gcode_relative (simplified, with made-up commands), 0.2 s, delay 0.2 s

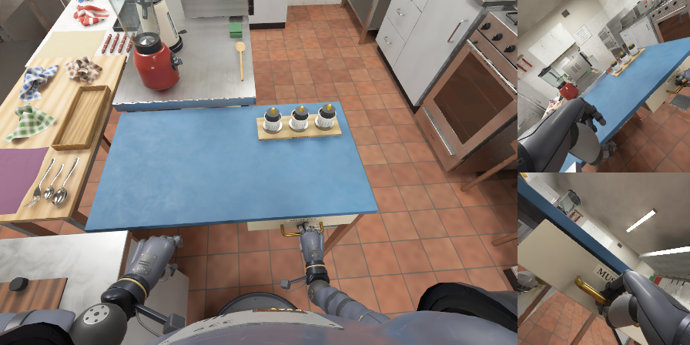R 401 -183 761, 76 -1 -65, 65 -1 76, 0, tips 15 46 121, 22 50 124, 5 44 120, -10 43 56, -22 42 51. L 274 172 1022, 24 -6 -97, -93 26 -25, 21, tips 15 -22 125, 15 -72 125, 7 -43 74, -10 -41 65, -21 -39 59. Base. Head -5 58. Camera 119 -7 1610, 53 -5 -85, -9 -100 0

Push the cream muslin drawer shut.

T1 G91 G1 X1.8 Y0.0 Z0.0
T2 G91 G1 X0.0 Y0.0 Z0.0 A0.0 B0.0 C0.0 S20.5
